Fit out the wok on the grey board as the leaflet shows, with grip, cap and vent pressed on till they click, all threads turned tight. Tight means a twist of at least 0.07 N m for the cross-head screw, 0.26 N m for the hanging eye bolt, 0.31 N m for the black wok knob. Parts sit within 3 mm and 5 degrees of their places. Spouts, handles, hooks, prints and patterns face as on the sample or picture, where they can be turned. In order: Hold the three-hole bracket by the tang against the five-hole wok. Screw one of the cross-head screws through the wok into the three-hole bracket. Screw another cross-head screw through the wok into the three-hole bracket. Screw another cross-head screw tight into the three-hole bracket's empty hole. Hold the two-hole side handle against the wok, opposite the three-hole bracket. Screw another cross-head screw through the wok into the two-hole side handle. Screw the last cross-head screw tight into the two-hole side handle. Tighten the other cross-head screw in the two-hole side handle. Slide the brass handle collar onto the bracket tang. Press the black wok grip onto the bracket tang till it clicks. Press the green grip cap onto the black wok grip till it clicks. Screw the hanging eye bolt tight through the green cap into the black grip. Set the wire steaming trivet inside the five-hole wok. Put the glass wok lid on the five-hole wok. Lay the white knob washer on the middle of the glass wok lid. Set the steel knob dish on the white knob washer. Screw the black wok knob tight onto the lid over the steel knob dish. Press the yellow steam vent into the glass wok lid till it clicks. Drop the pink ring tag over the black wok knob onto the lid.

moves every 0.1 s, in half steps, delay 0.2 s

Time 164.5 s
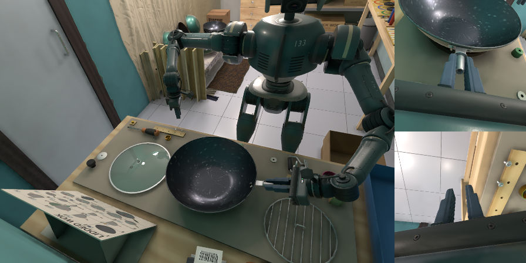C544 R460679462500600500495500400019e464609535 L540663343416542536540501592014e640635376

R507500507
hold
hold
R484498484500500500496
R466494468
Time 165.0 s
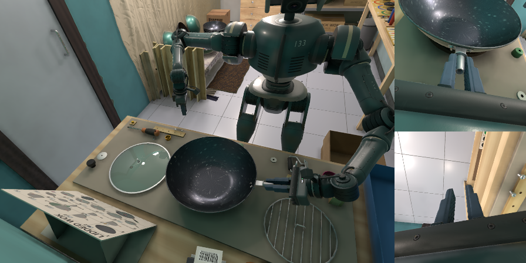C544 R466679466500600500495500400019e468610540 L540663343416541536540501592014e640635376

R445492451
R432490442500498500500
R423488435
R421486432500498500500
R421486432500498500500
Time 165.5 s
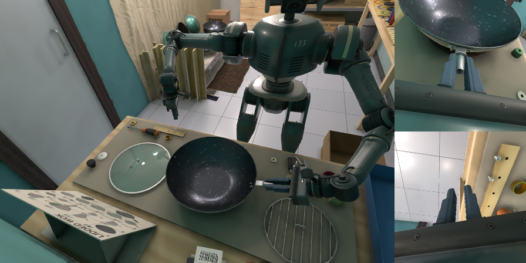C544 R453677455500600500496500400015e461607530 L540663343416541536540501592014e640635376

R419486432
R419488432498498502500e480474417 Le496502502
R423492435
R440510449500498502500
R464534468
